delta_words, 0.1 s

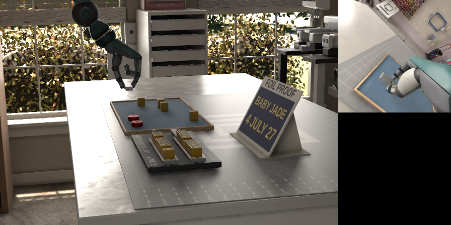R -124 272 1619, 0 100 0, 98 0 19, 7, tips 15 30 124, 16 60 125, 7 44 67. Base. Camera 348, 0 22 98, 100 2 0

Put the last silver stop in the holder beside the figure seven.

R right 5 up 4 away 1 tipaway 0 close 7t501512497i502488496m500500497 B500500500
